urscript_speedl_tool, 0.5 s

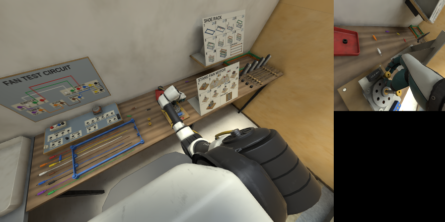R 78 659 541, 1 100 -2, 57 1 82, 21, tips 14 29 124, 24 65 125, 6 65 125, -10 41 58, -22 41 53. Base. Head -29 55. Camera 1553, 0 82 57, 100 0 0

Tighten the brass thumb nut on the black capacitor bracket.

speedl(in_tool([-0.002, 0.000, -0.001, -0.02, 0.01, -1.61]), a=5)
rq_move(191)
set_thumb([0.002, -0.001, 0.002])
set_index([0.000, 0.002, 0.002])
set_middle([0.000, 0.003, 0.000])
set_ring([0.000, 0.000, 0.009])
set_little([0.001, -0.004, 0.008])
set_base([0.000, 0.000, 0.000])
set_head([0.00, 0.00])
